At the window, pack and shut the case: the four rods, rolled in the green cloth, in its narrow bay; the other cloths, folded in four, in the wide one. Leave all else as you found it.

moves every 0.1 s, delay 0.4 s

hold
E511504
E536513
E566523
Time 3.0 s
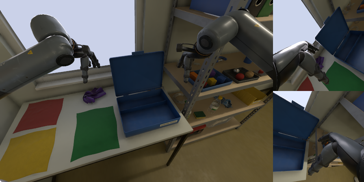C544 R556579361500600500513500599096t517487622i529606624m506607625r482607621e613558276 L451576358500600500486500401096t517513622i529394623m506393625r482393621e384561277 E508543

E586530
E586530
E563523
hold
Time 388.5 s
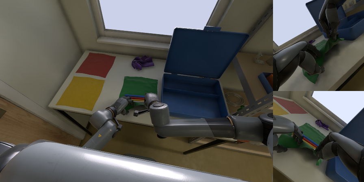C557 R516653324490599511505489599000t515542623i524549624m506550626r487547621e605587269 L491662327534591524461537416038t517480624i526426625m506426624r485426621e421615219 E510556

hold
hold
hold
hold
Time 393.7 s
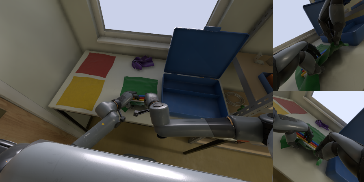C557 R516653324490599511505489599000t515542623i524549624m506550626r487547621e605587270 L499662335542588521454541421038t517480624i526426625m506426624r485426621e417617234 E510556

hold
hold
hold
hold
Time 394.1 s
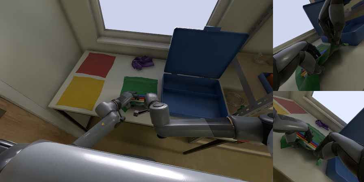C557 R516653324490599511505489599000t515542623i524549624m506550626r487547621e605587270 L499662335542588521454541421038t517480624i526426625m506426624r485426621e417617234 E510556

hold
L499499499502499500500
L498498499505498500500
L496497498508496500500
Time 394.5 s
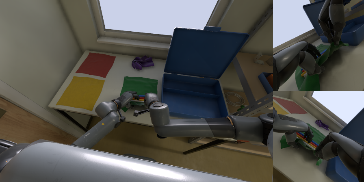C557 R516653324490599511505489599000t515542623i524549624m506550626r487547621e605587270 L499662335542588521454541421038t517480624i526426625m506426624r485426621e417617234 E510556

L495496498510495499500
L493495498511494499500
L491494498510493500500
L489494498507494500500
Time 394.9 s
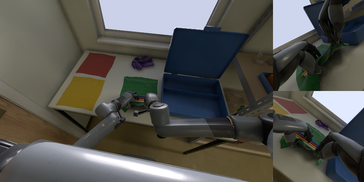C557 R516653324490599511505489599000t515542623i524549624m506550626r487547621e605587269 L499662335542587525455543422038t517480624i526426625m506426624r485426621e419618232 E510556

L488495498505495500500
L488496498503495501500
L488495498502496501500
L489495498501496501500
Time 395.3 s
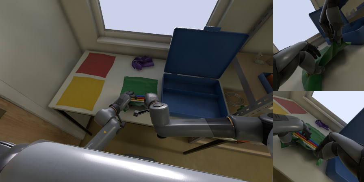C557 R516653324490599511505489599000t515542623i524549624m506550626r487547621e605587270 L495660335540582541463555425038t517480624i526426625m506426624r485426621e427618221 E510556

L489496498501496501500
L489497498501496501500
L490498498500496501500
L493498499500497501500
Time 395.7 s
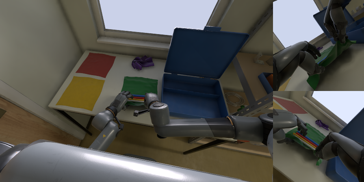C557 R516653324490599511505489599000t515542623i524549624m506550626r487547621e605587270 L490657334536580548467559426038t517480624i526426625m506426624r485426621e431616214 E510556

L495499500500498501500
hold
hold
hold
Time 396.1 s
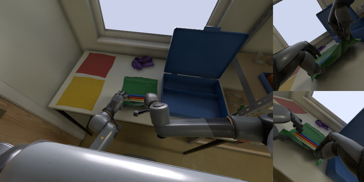C557 R516653324490599511505489599000t515542623i524549624m506550626r487547621e605587270 L485656334532580550471559425038t517480624i526426625m506426624r485426621e434615210 E510556

hold
hold
hold
hold
